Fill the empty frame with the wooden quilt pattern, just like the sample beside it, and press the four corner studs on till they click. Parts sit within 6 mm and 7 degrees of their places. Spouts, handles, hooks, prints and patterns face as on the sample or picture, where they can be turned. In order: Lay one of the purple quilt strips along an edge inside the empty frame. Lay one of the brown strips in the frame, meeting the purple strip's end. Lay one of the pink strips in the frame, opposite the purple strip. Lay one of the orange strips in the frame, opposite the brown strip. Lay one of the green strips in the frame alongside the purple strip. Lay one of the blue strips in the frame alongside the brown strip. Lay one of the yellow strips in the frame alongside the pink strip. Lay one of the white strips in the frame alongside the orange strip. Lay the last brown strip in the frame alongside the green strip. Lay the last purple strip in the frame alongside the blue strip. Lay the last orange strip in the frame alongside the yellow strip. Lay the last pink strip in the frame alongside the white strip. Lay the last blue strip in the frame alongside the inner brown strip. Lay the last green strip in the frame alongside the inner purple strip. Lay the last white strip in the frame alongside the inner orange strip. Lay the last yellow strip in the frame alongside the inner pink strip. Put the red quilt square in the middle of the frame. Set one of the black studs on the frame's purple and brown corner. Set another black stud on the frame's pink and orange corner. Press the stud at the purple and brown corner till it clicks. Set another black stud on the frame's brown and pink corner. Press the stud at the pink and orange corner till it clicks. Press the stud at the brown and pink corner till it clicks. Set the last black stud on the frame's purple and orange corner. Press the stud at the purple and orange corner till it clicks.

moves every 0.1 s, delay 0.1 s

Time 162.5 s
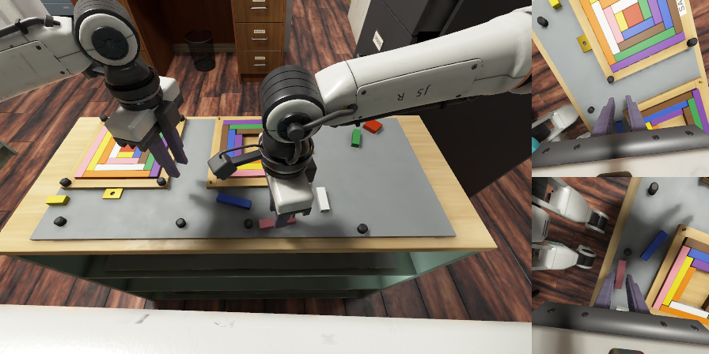C554 R506605302500600500479500598026e580521302 L453598327500600500526500596026e389539289 E502555

R500508500
R500514500
R500513500
R500509499
R500505500500501500500
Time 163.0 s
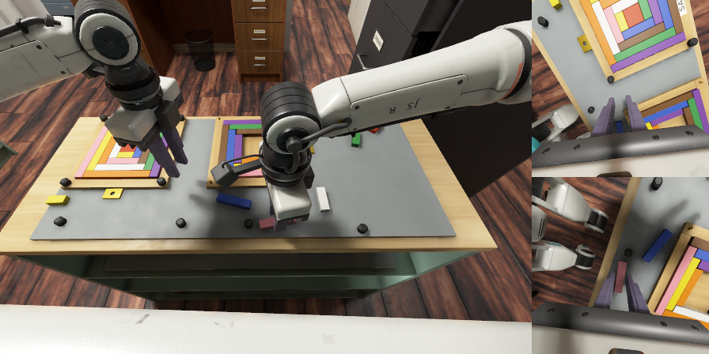C554 R506610302500600500478500598026e579524302 L453598327500600500526500596026e389539289 E502555

hold
hold
hold
R500499500500500500474
hold
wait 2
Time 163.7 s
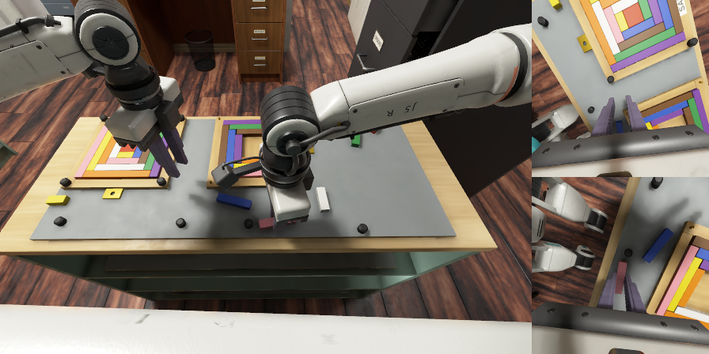C554 R506611302500600500479500598018e579524303 L453598327500600500526500596026e389539289 E502555

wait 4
R500490500
R500480500500499499500
R500477503500496499500
R500480507500493499500
R501485513499488497500
